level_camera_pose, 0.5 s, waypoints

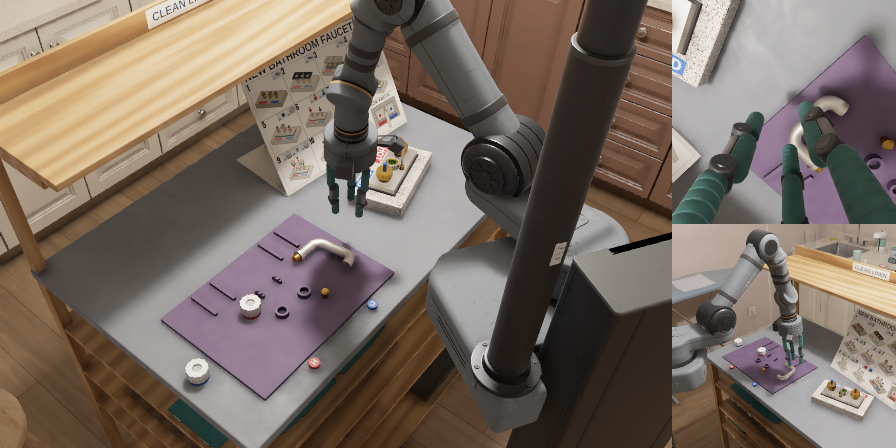R 30 951 1039, 0 99 11, 75 7 -65, 40. Base. Camera 1072, 0 70 72, 100 0 0
R507738510500599511575507435040 B500500500

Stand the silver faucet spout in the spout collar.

R503748504498600497600502496040
